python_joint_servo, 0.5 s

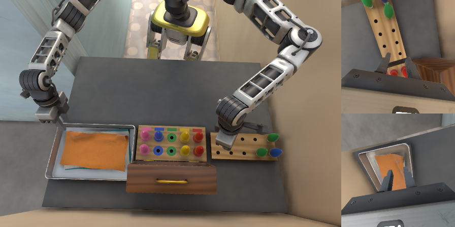R joints 69 20 -50 49 -126 80 -91, 660 -215 889, 31 10 -95, -89 -31 -32, 28. L joints 93 52 -97 83 -104 92 -69, 516 381 938, 5 30 -95, 99 -17 0, 41. Torso joints 393. Base. Camera 730 227 1561, -35 -11 -93, -35 94 2
right.servo_j([1.196, 0.357, -0.874, 0.853, -2.206, 1.391, -1.588])
right.gripper.move(0.028)
left.servo_j([1.629, 0.912, -1.693, 1.445, -1.817, 1.614, -1.205])
left.gripper.move(0.041)
torso.move(0.393)
base.move(0.000, 0.000, 0.000)

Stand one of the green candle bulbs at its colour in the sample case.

right.servo_j([1.196, 0.357, -0.874, 0.854, -2.206, 1.392, -1.587])
left.servo_j([1.619, 1.065, -1.690, 1.365, -1.837, 1.582, -1.331])
